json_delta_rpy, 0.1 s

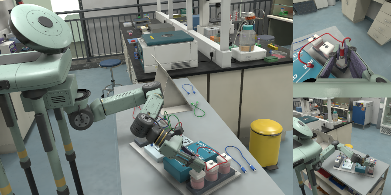R 668 -402 130, 74 -42 -52, -50 -87 -1, 11. Base. Camera 427 -1152 750, 9 91 -41, 99 -14 -8

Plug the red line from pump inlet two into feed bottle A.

{"arm": {"position": {"x": -1.5, "y": 1.2, "z": 1.2}, "rotation": {"roll": 1.0, "pitch": 0.8, "yaw": 0.0}, "grip": 0.07}}
